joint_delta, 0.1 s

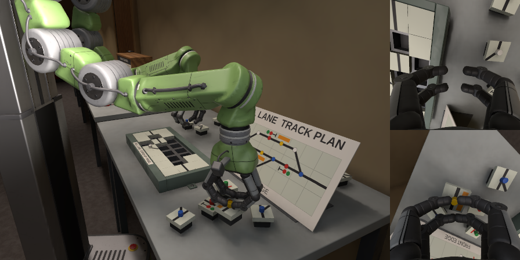R joints 26 7 47 45 138 121 -38, 518 -413 72, 0 0 -100, -87 49 0, 7, tips 18 -12 130, 18 11 130, -18 6 129, -18 -6 129. L joints -14 -18 44 83 126 142 -5, 428 110 77, 0 -1 -100, 80 60 -1, 25, tips 18 20 130, 18 -20 130, -18 -20 130, -18 19 130. Torso joints 768. Base. Camera 429 -902 423, 2 94 -34, 100 -3 -2

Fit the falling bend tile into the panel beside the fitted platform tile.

R451421553570453577635493t500506497i500490495m500492496r500507496 L567540512434515473339499t500500500i500500500m500500500r500500500 B500500500
